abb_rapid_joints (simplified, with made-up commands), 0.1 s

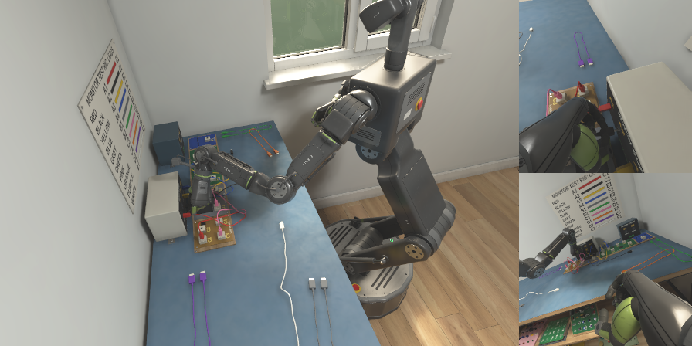R joints 7 36 -29 129 79 -58 29, 276 0 134, -49 72 -49, 82 57 0, 9, tips 18 30 106, 18 64 108, 7 43 74, -10 40 66, -21 39 59. L joints 19 48 6 79 13 -101 140, 425 642 62, 51 22 -83, 79 -52 34, 1, tips 15 -34 107, 18 -56 110, 6 -45 63, -10 -43 55, -22 -42 50. Torso joints 426. Base. Camera -378 1005 898, 56 -52 -65, -72 -68 -9
T_ROB_R: MoveAbsJ [6.5,35.7,-28.6,128.8,78.8,-57.8,28.8], v10, fine, tool0;
T_ROB_R: g_MoveTo 8.9;
T_ROB_R: Set_thumb [17.5,29.8,106.2];
T_ROB_R: Set_index [17.6,64.0,107.6];
T_ROB_R: Set_middle [6.6,43.4,74.0];
T_ROB_R: Set_ring [-9.7,40.3,66.2];
T_ROB_R: Set_little [-21.5,38.9,59.3];
T_ROB_L: MoveAbsJ [18.7,47.8,6.3,79.0,13.3,-101.1,140.2], v10, fine, tool0;
T_ROB_L: g_MoveTo 1.4;
T_ROB_L: Set_thumb [15.1,-34.4,106.8];
T_ROB_L: Set_index [18.3,-56.3,109.5];
T_ROB_L: Set_middle [6.3,-45.2,62.6];
T_ROB_L: Set_ring [-9.9,-43.1,55.4];
T_ROB_L: Set_little [-22.0,-42.0,50.5];
Set_torso [426.0];
Set_base [0.0,0.0,0.0];

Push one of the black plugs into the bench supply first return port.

T_ROB_R: g_MoveTo 9.4;
T_ROB_R: Set_thumb [17.4,29.1,105.9];
T_ROB_R: Set_index [17.4,64.2,107.5];
T_ROB_R: Set_middle [6.6,43.4,73.7];
T_ROB_R: Set_ring [-9.8,40.3,65.5];
T_ROB_R: Set_little [-21.3,38.8,59.2];
T_ROB_L: MoveAbsJ [17.7,47.7,6.9,80.2,13.6,-101.2,140.2], v50, fine, tool0;
T_ROB_L: g_MoveTo 0.0;
T_ROB_L: Set_thumb [19.5,-50.6,97.5];
T_ROB_L: Set_index [22.0,-40.3,98.3];
T_ROB_L: Set_middle [6.3,-45.2,62.7];
T_ROB_L: Set_ring [-10.0,-43.2,55.1];
T_ROB_L: Set_little [-21.7,-42.0,50.6];
Set_base [0.1,0.2,0.0];
